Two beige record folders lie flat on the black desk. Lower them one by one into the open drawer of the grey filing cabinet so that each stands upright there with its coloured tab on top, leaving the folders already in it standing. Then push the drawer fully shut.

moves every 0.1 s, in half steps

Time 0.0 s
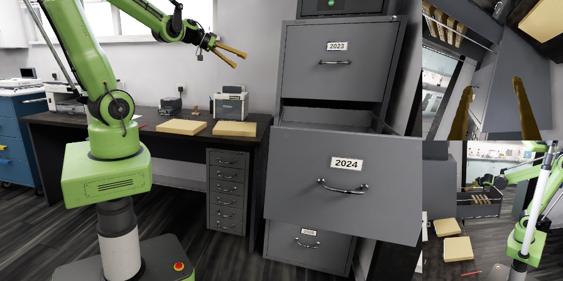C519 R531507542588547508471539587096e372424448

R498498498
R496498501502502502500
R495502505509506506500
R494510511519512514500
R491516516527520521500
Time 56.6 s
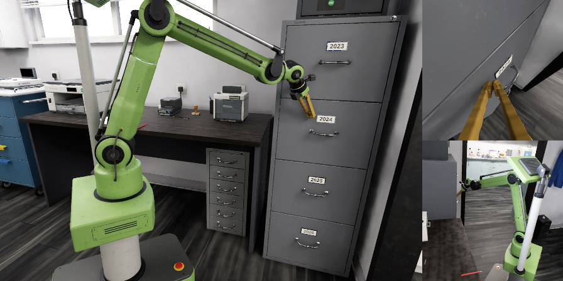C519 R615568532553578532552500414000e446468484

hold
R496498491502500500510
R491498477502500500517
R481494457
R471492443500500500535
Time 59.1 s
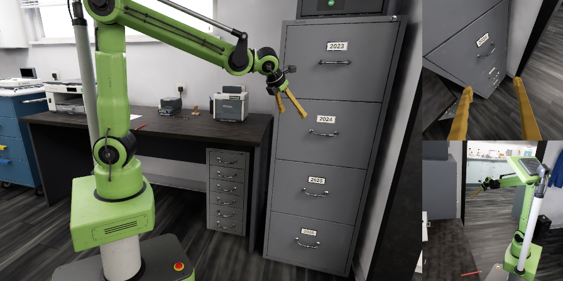C519 R581557495553578532552500414096e409459474

hold
hold
hold
hold
hold
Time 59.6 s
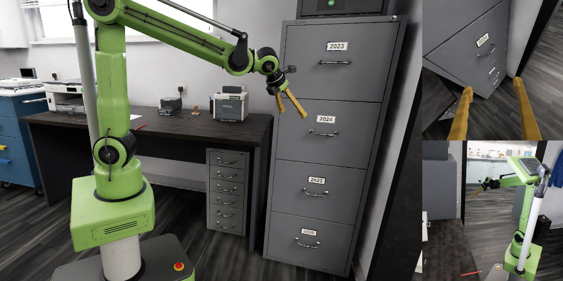C519 R581557495553578532552500414096e409459474

done
